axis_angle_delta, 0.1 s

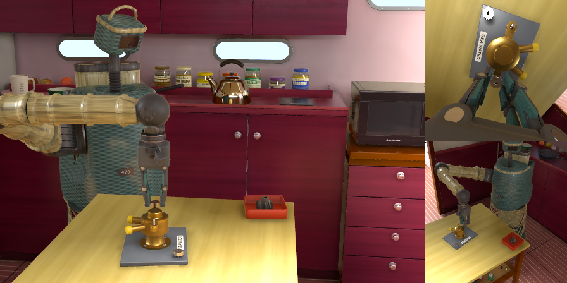R 785 -25 118, 0 0 -100, -28 -96 0, 27. Base. Camera 2112 -328 610, -92 32 -24, 33 94 0

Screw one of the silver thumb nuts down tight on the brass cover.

position: 0.0 0.0 -0.2; rotation: -0.01 -0.01 1.00 26.0
base: 0.0 0.0 0.0
